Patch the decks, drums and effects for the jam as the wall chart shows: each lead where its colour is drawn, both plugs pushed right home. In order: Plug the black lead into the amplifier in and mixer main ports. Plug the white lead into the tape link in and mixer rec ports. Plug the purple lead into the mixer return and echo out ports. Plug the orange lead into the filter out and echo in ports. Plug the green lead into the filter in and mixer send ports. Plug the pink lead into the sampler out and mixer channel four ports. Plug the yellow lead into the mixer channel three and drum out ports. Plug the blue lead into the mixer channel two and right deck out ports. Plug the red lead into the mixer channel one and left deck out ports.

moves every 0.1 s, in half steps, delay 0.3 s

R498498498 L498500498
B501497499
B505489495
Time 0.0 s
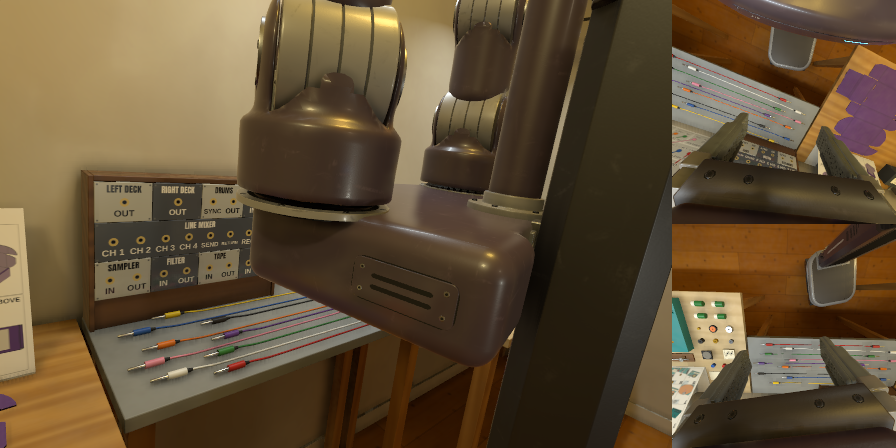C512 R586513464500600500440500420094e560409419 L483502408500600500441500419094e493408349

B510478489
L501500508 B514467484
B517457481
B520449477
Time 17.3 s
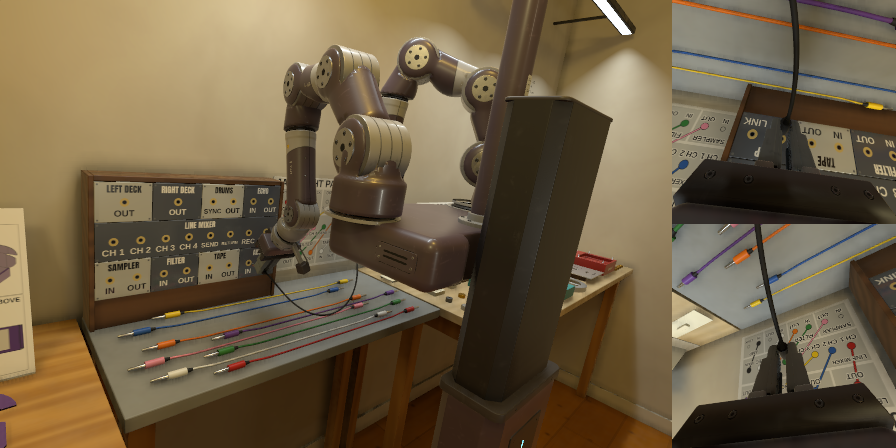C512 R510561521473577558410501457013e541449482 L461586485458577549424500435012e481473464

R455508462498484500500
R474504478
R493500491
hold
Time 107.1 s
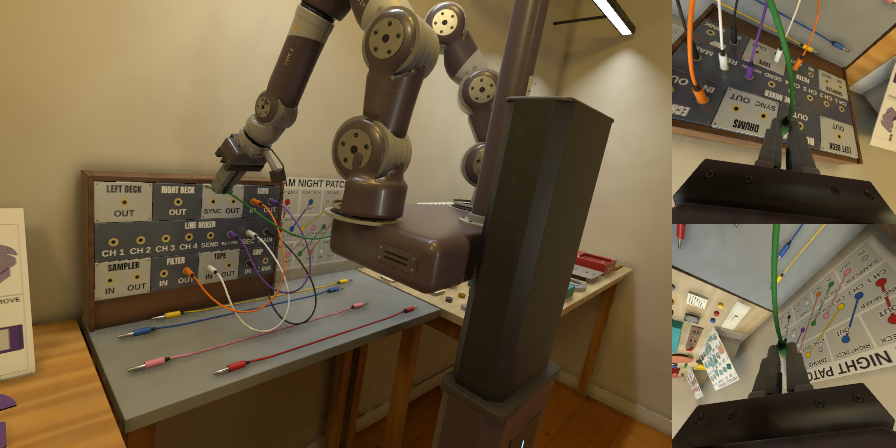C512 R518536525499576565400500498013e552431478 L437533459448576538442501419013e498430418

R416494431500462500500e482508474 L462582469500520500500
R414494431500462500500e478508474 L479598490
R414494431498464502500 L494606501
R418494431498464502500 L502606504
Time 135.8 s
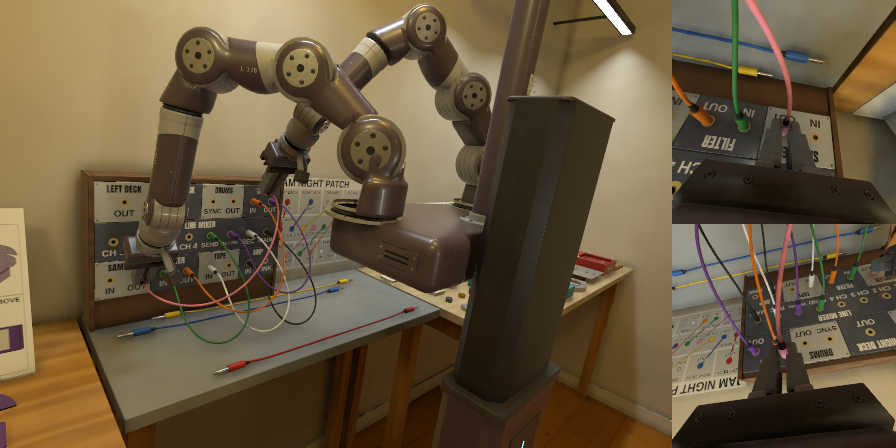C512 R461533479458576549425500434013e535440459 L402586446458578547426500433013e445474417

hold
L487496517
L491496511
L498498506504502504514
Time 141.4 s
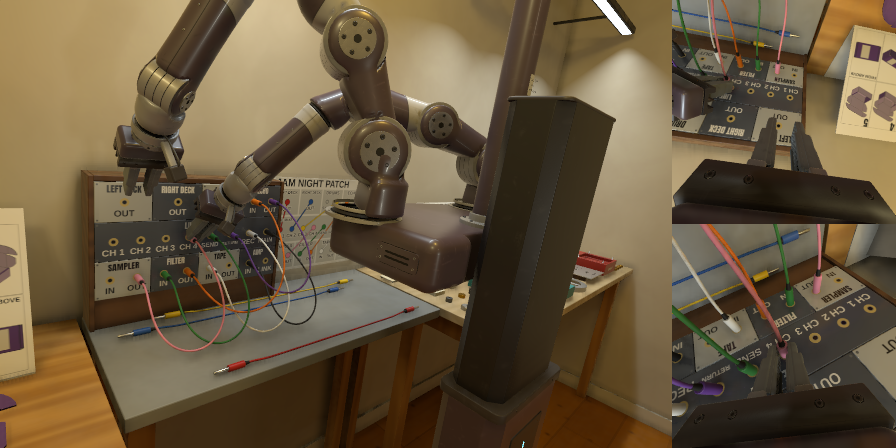C512 R423564468439573531429466438013e511477457 L411534426458576549424500434023e476432402

R508492497
R521468492
R535442487
R540418481500502500500
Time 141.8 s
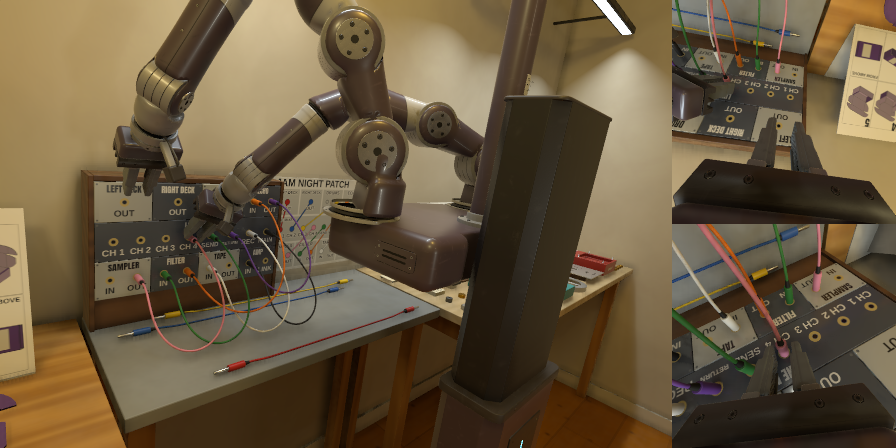C512 R422564468439572531429466438022e511477457 L410534426458577549424500434023e476432403

R544404478500506498500
R551402486501518494500
R562410503499530492500 L506498502
R580438531499536490500 L515498513500496500500
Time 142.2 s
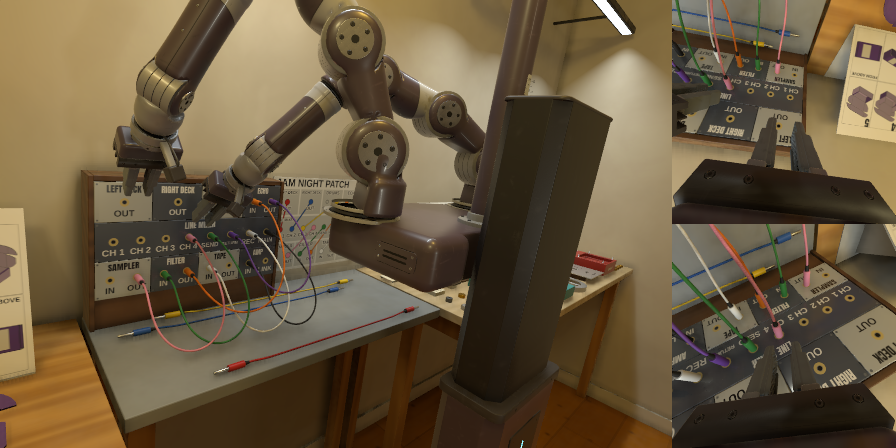C512 R428550464438572532429466439022e516465456 L410534426458577549424501434023e476432402

R594466556499538488500 L528498528500492500500
R598486572501540488500 L540496544500490500500
R598496578501540490500 L548496550500490500500
R598498580501538490500 L550498552500490500500
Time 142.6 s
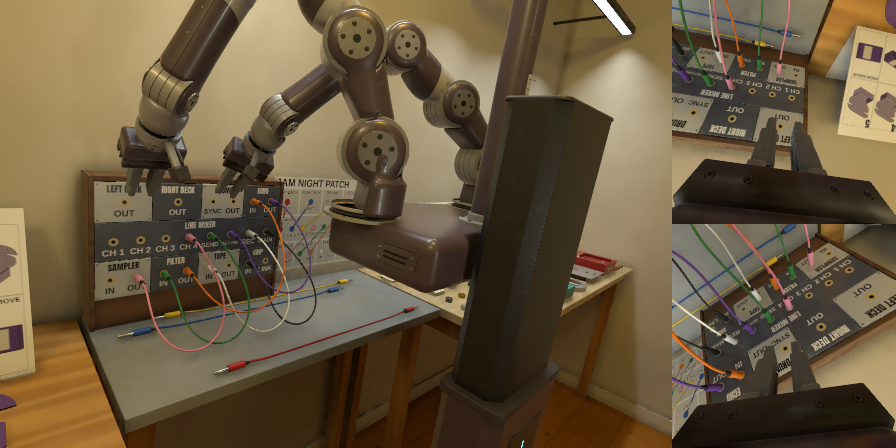C512 R443534467450575543416470456022e526450454 L412534428457577548426501433023e476432403

R598500578499538488500 L552500555500488500500
R596500578499540488500 L552500555500488500500
R598500578501540488500 L554498555502488500500
R598502578501538490500 L554498555502488500500
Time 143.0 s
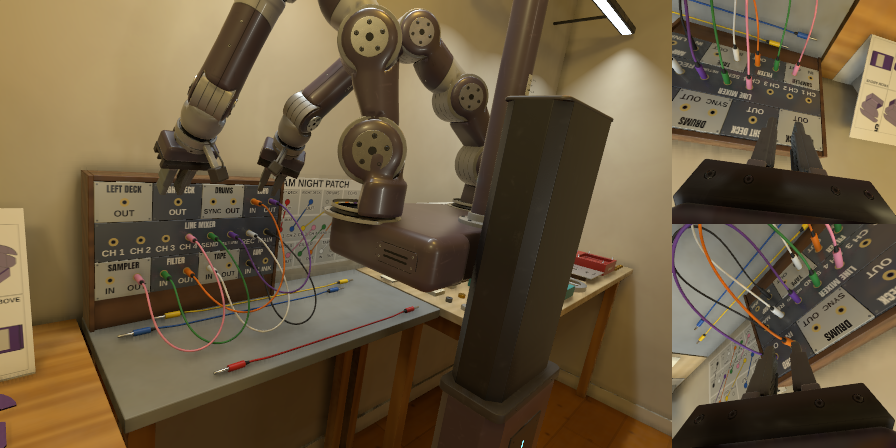C512 R463533483469578554405476481022e533443459 L422533439453577544432500427023e484429409

R594506576501538490500 L554498555502488500500
R588520578501540490500 L554498555502488500500e537502519
R580536579501540490500 L553498557502488498500e526498522
R566556578499538488500 L551500559502488498500e520494524
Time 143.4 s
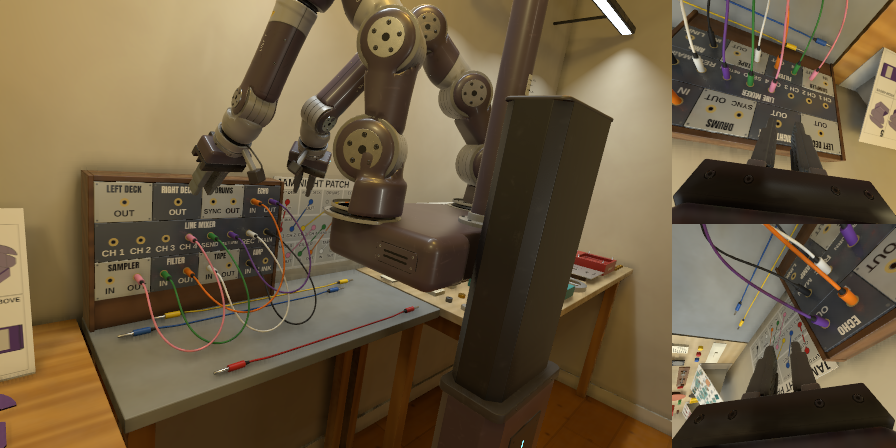C512 R484534500491580559402482508022e538438466 L433534450449576539439500420023e494429414

R554570575499536488500 L551500559502488498500
R544578570501536490500 L551498559500488498500
R540582568501536492500 L551498557500488498500
R539584565501536492500 L548498552502488500500
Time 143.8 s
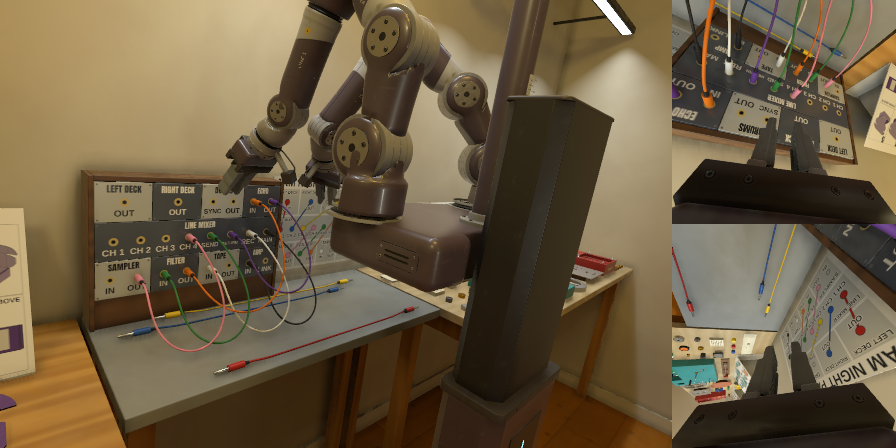C512 R499543516514580558407490536022e535441475 L444534462445576534448500415023e501429419

R537584565501536492500 L544496548502490500500
R537584563501536492500 L537496539502492500500
R535584563501532492500 L528498528502494500500
R533586563500522496500 L515498515
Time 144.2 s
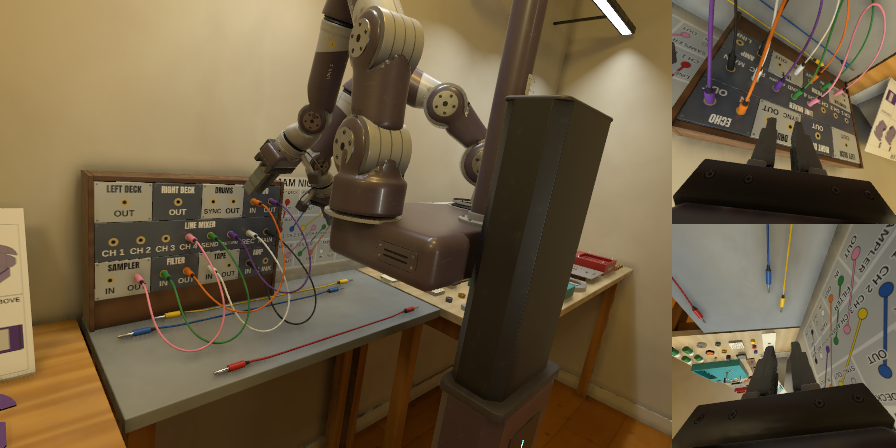C512 R508562531535579551420497560022e524455487 L454534473442577528456500410023e503428427

R531590561500512498500
R528594551502506500500
R523594540
R514584525
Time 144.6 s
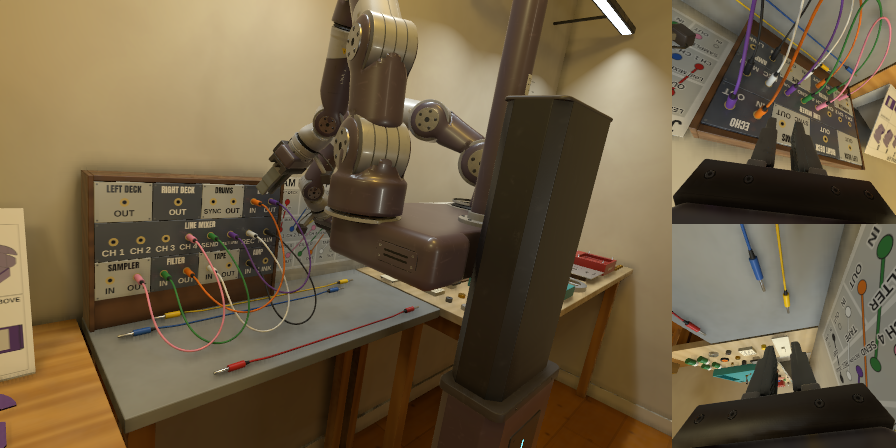C512 R515581545549577542434501575022e519474501 L459534478441576526459500409023e506428432

R507568513
R502538504
R500512500500498502500
L502498498
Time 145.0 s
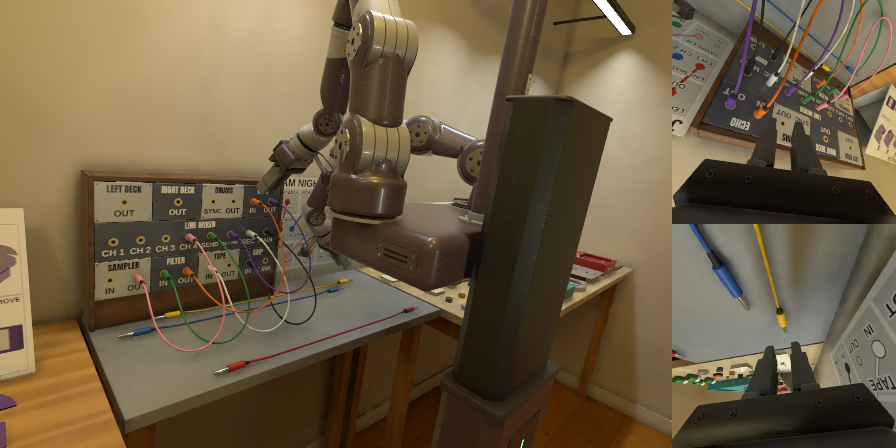C512 R520600552550576541436501577022e518492509 L459534478441576526459500409023e505428432

hold
hold
hold
hold
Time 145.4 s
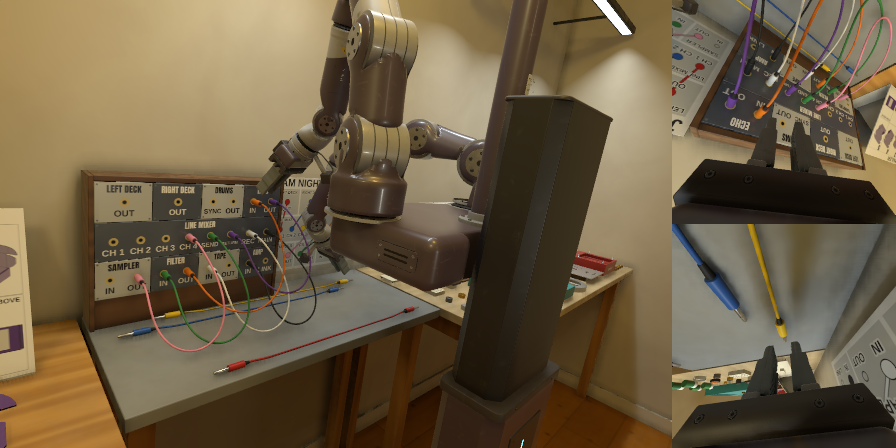C512 R520603553549576542435500576022e518497510 L459534478441576526459500409023e505428432

R500498498
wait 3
R502512500
R504526500
R504532500
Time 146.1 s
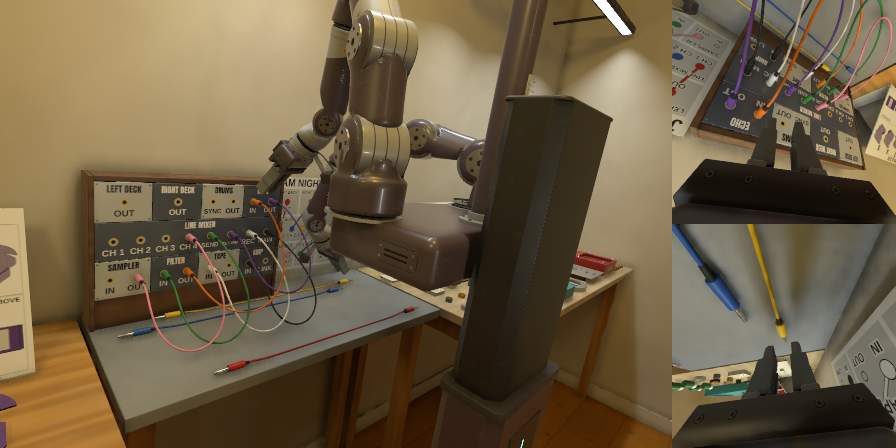C512 R519603552549577542435500576022e518497510 L459534478441576526459500409023e506428432

R502528500
R502524498
R502518498
R500508498
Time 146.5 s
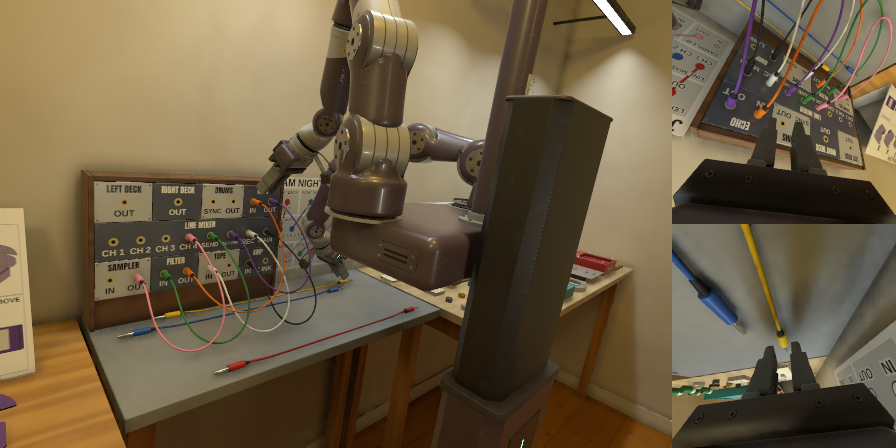C512 R520608553549576541435500576022e518502510 L459534478441576526459500409023e505428432

hold
hold
R502498500
R502498500500500500478
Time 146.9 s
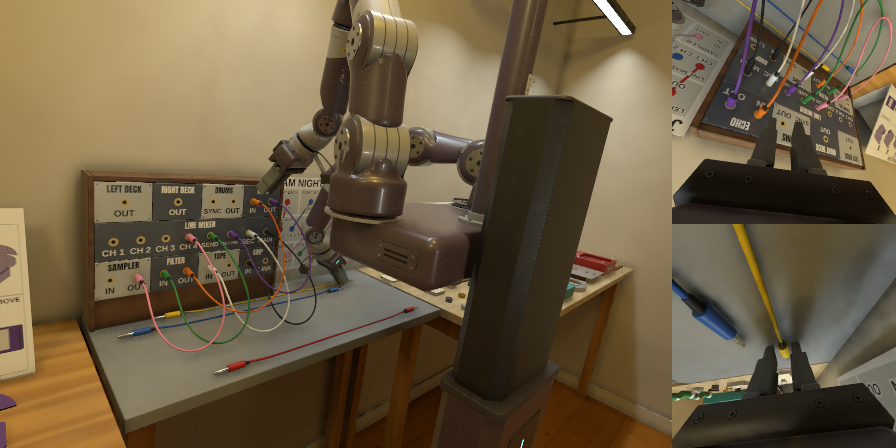C512 R520612553549576542435500576022e518506510 L459534478441576526459500409023e505428432

hold
hold
hold
hold
hold
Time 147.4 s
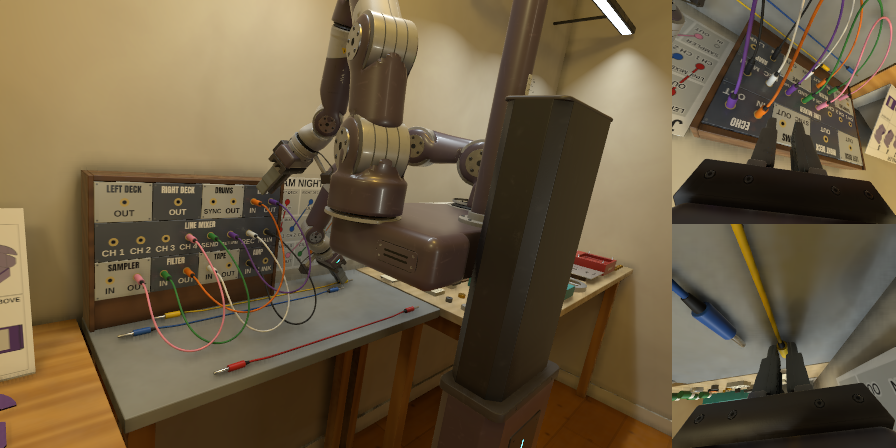C512 R520612553549576542435500576013e518506510 L459534478441576526459500409023e505428432

R512470505
R523438514
R541420519
R556412525
R562410527e532406529 Le500500500
R564410527 L506498502500498500496
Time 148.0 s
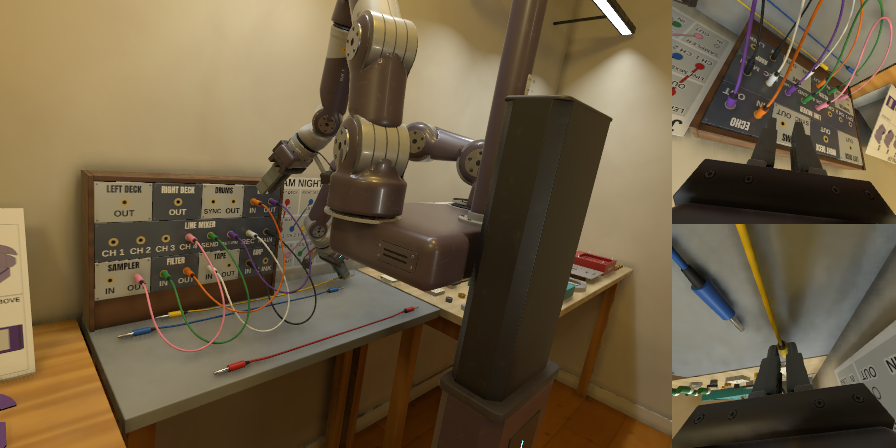C512 R522606554549577542435500576013e519499512 L459534478441576526459500409023e505428432

R566412528 L521498518500490500500
R566412528 L543498536500480500500
R566410528 L562496553500472500500
R566410528 L571500562500466500500
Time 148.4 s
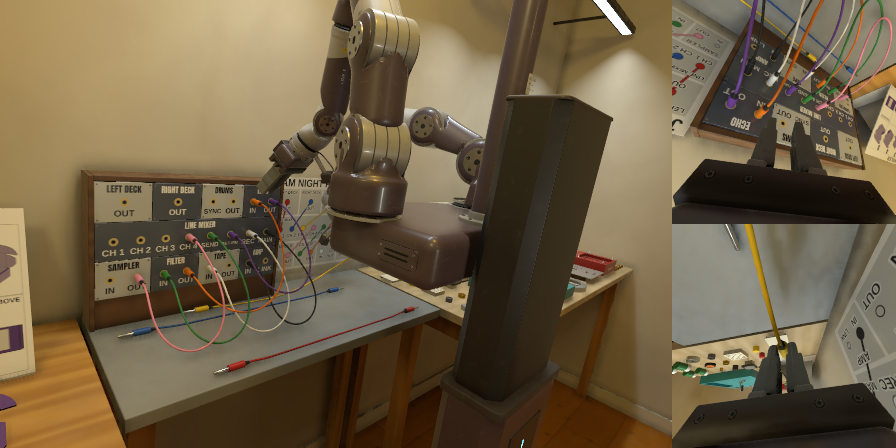C512 R534587560548577542435500576013e527478517 L459533479441576526460500408021e506428432

R566412526 L575504565500464498500
R564412525 L573514564502466498500
R564412525 L559536559502466498500
R560414525 L542560552500464500500
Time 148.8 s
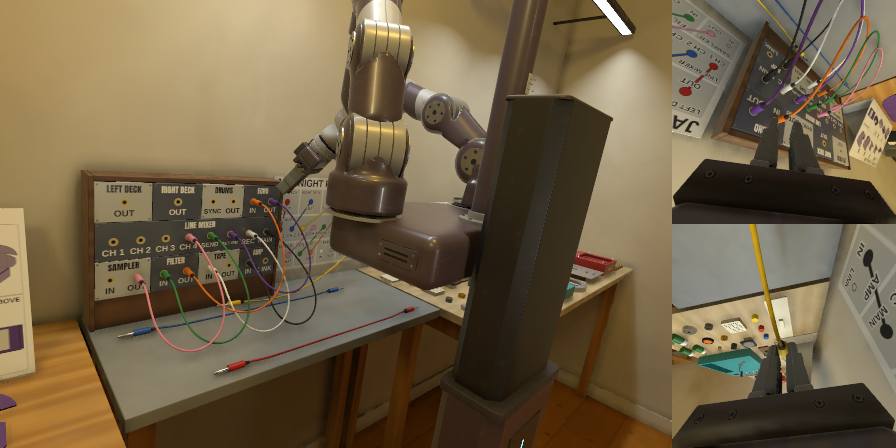C512 R548568566548577542435500576013e539460519 L471533489437576513479500402019e512431444

R550428520 L517580540500464500500
R539444513 L496592526502466498500
R520468506 L481598516502466498500
R506488499 L475598512502464500500
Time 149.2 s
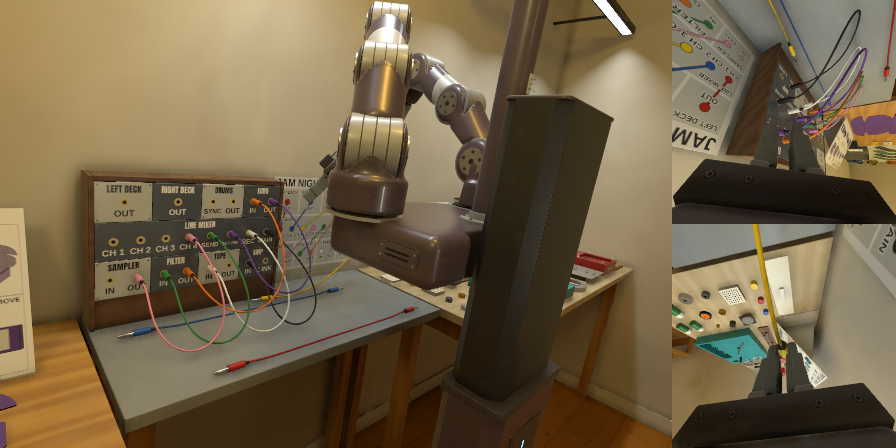C512 R561549572548577542435500576013e553445516 L485541502436576495506499400019e519442461

R500496498 L475600512502464500500
L477600510502466500500
L479600510504470500500
L479598508504476500500
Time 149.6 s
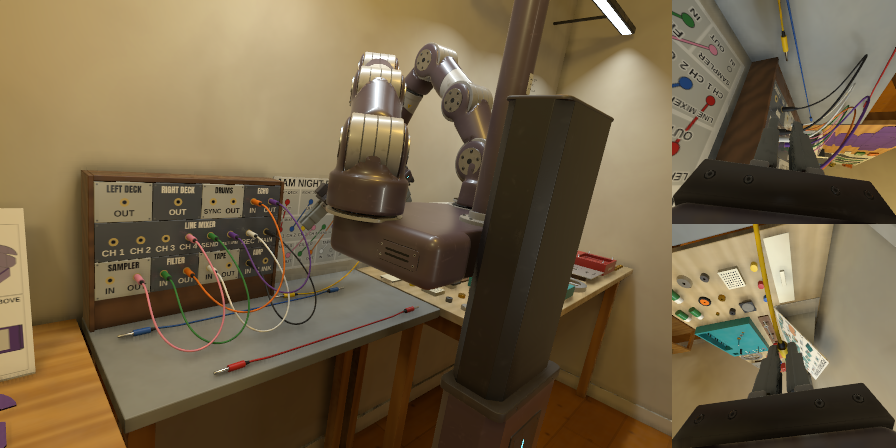C512 R567542574549577541435500576013e558441514 L483562507439576478533499406019e517462477

L481598508502486500500
L481596506
L488582503
L492562499
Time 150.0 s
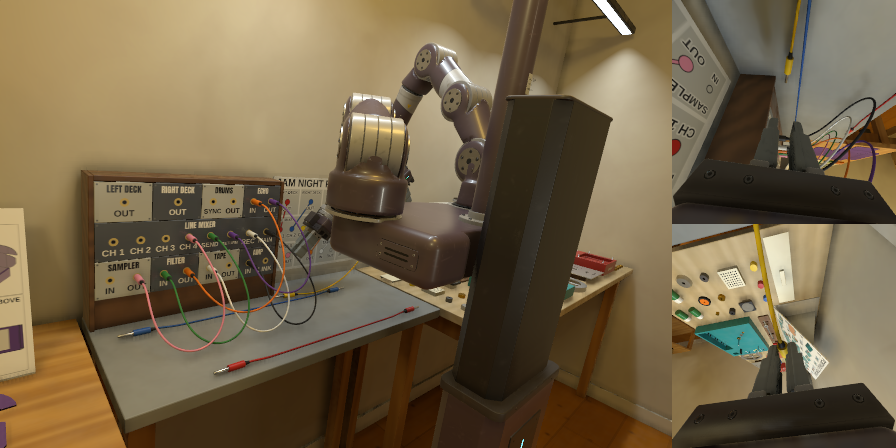C512 R567542574549577541435500576013e558441514 L479584510446576465554499416019e513486485

L494534499
hold
hold
hold
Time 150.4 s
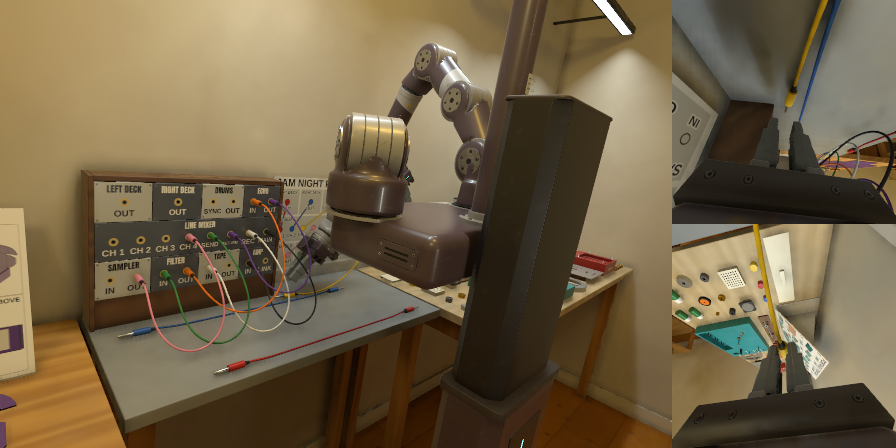C512 R567542574549577541435500576013e558441514 L477602511447576463556499417019e511505487

hold
hold
R498496496 L498498496
R499496494 L496498496
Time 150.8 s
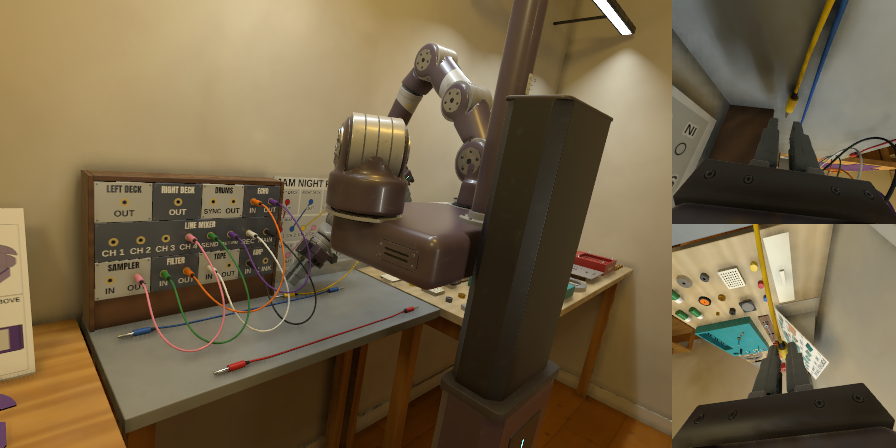C512 R567542574549577541435500576013e558441514 L477603511447577464556499417019e511506487

hold
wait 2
L506510497
L510520495502498500500
L508526495
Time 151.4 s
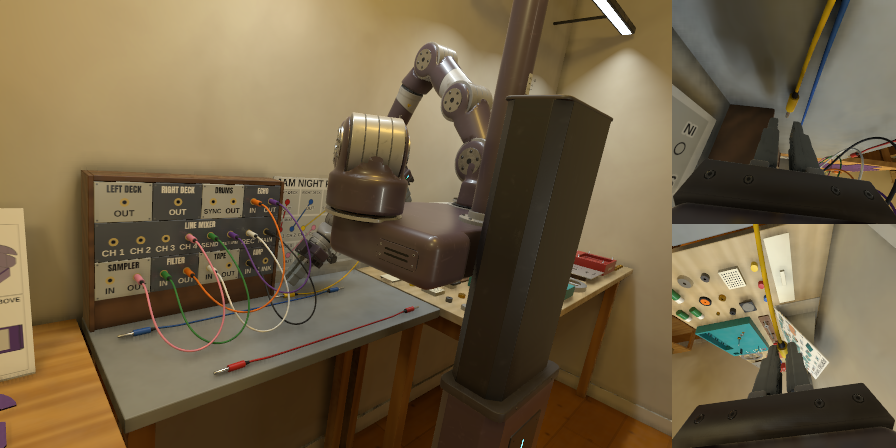C512 R566542573549577541435500576013e558441514 L476603510447577464556500417019e511506486

L504526496
L502522496500500500500
L502516498
L500508498
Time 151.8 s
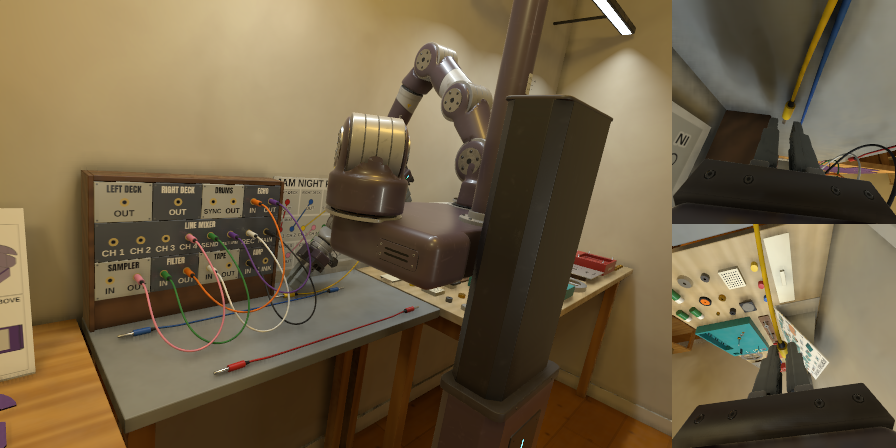C512 R566542574549577541435500576013e558441514 L478607510447577464556500417019e511509486

L498502498
L498502500
L500506498
L500504498
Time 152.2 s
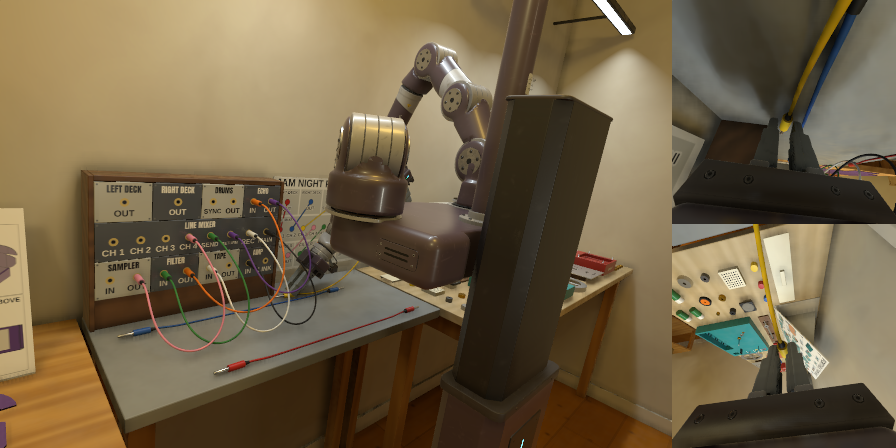C512 R566542574549577541435500576013e558441514 L478611510447576464557500418019e512514486

hold
hold
L500498496500500500482
hold
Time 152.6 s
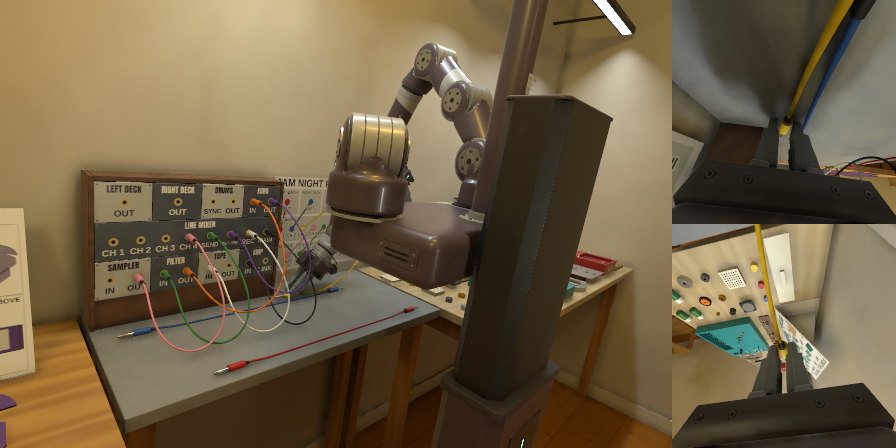C512 R566542574549577541435500576013e558441514 L478612510447577464557500417019e512516485

hold
hold
hold
hold
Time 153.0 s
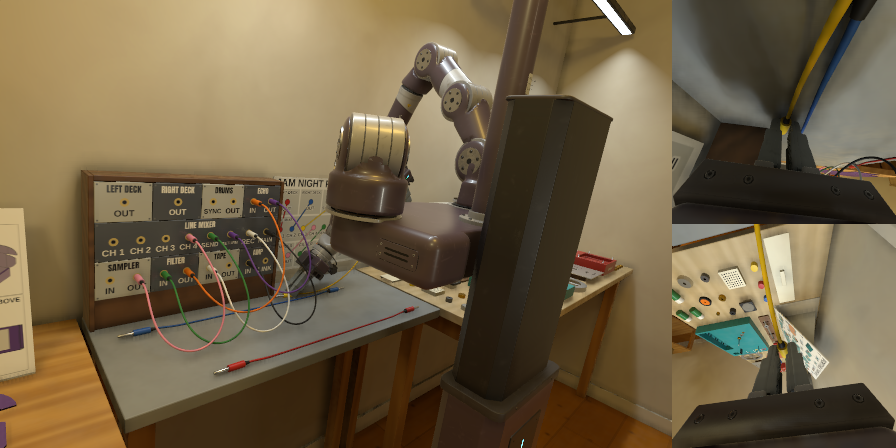C512 R566542574549577541435500576013e558441514 L478612510447577464557500417013e512516485

L504468498
L508434499500502500500
L512410495500512500500
L515396491500522500500
L515390487498526500500
L515390483498528500500
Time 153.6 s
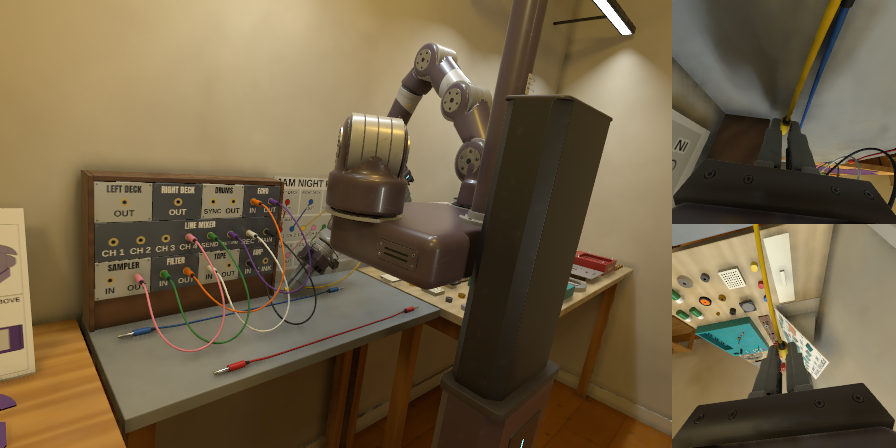C512 R566542574549577541435501576013e558441514 L479606511447577465556500417013e512508486

L515392483498530502500
L515392483498532502500
L515392483498532502500
L516392481498530500500
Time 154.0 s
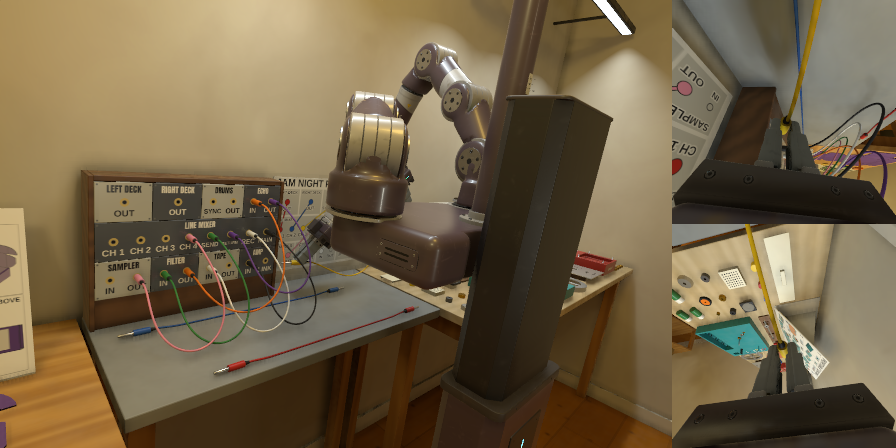C512 R567542574549577541435501576013e558441514 L482583509441577476538501408013e516481484

L516392481498530500500
R497496494502498500500 L512392481498530502500
R480494474502488500500 L498398472498530502500
R460490452500480500500 L479408458500530500500
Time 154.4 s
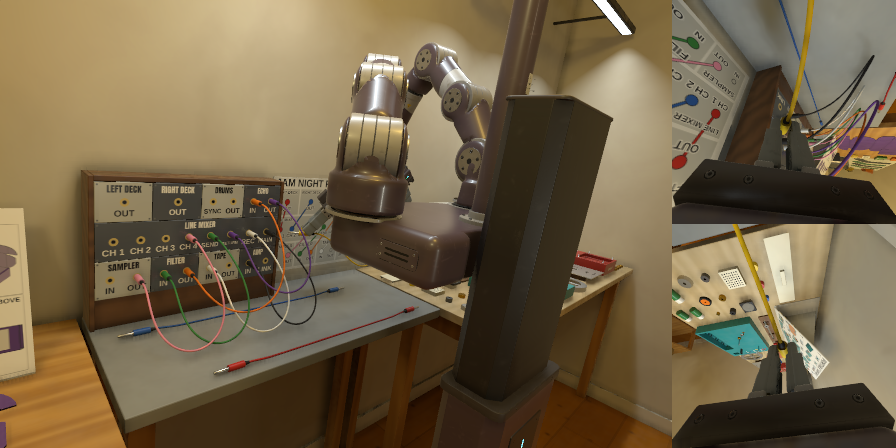C512 R566542574549577541435501576013e558441514 L486560506437577491515501401013e520458473

R443486435498472500500 L455432442500530500500
R432484426500468500500 L433456432500530502500
R428486422500466500500 L424478429500530502500
R426488424498464500500 L422492429498530502500
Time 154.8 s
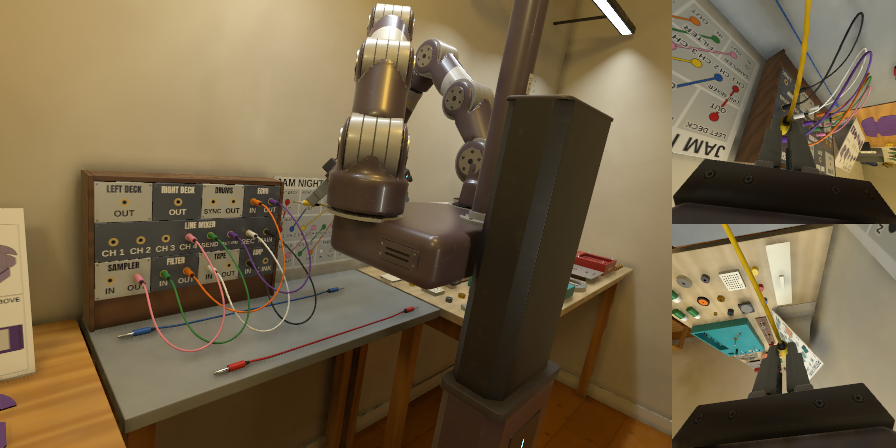C512 R562541569546576546429500571013e557439510 L485539501436577506491501400013e519438455

R426490426498464500500 L421498431498532502500
R426492426498466502500 L422498429500532502500
R424494425498464502500 L424498427500530502500
R424494425498464500500 L426498430500528502500e475502436
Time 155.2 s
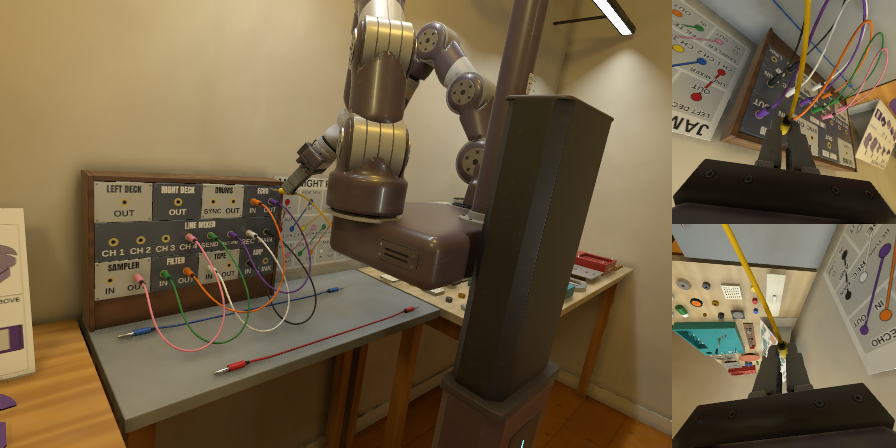C512 R546538553533576556413500550013e553434497 L469533487439577521468501405013e510430439

R431494436498470500500 L435498438498526502500
R442496449498474502500 L444498447498522502500
R448496455500476502500 L448498451498518502500e484508475
R446496453500474500500e493498487 L446498449498518502500e458492492
